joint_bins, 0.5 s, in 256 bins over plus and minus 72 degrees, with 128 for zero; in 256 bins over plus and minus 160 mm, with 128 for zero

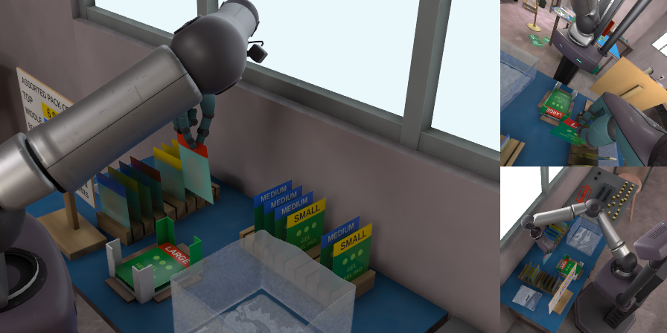R joints 6 62 69 69 -29 109 -126, 455 218 214, 0 -6 -100, -100 -10 0, 0, tips 15 39 124, 16 53 125, 6 44 65, -10 42 58, -22 41 53. Torso joints 684. Base. Camera 51 -711 707, 43 77 -48, 87 -49 1

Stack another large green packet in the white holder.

133 122 123 134 140 114 159 0 128 128 128 128 128 128 128 128 128 128 128 128 128 128 128 128 128 128 128
